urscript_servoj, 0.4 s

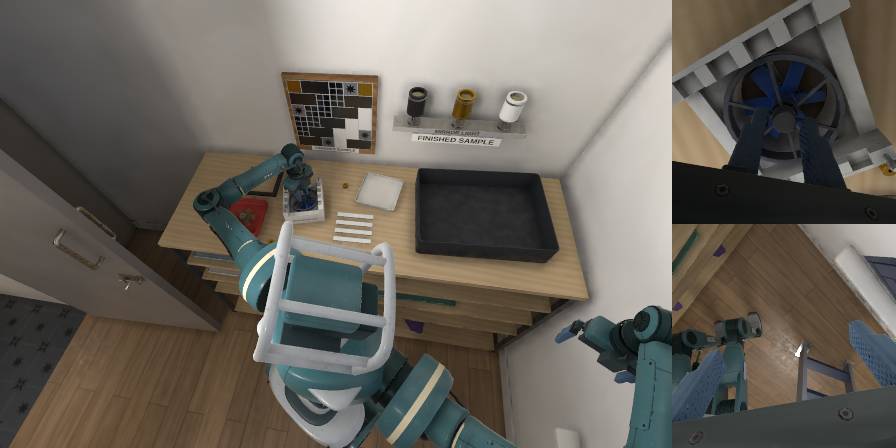R joints -2 116 17 99 118 -99 16, 362 -441 283, 0 0 -100, 0 -100 0, 110. L joints 39 86 -37 101 -93 93 -71, 379 487 82, 0 0 -100, 100 10 0, 29. Torso joints 379. Base. Camera -67 -175 1055, 37 41 -84, 66 -75 -7
servoj([-0.0352, 2.0171, 0.3053, 1.7332, 2.0605, -1.7361, 0.2825]) # right
rq_move(0) # right
servoj([0.6756, 1.5015, -0.6428, 1.7693, -1.6212, 1.6164, -1.2346]) # left
rq_move(187) # left
set_torso([0.379])
set_base([0.000, 0.000, 0.0000])

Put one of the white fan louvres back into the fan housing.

servoj([-0.0363, 2.0153, 0.3038, 1.7343, 2.0585, -1.7339, 0.2824]) # right
servoj([0.8218, 1.3288, -0.6551, 1.7998, -1.6966, 1.7855, -0.9809]) # left
rq_move(194) # left
set_torso([0.380])
set_base([0.000, 0.000, 0.0002])
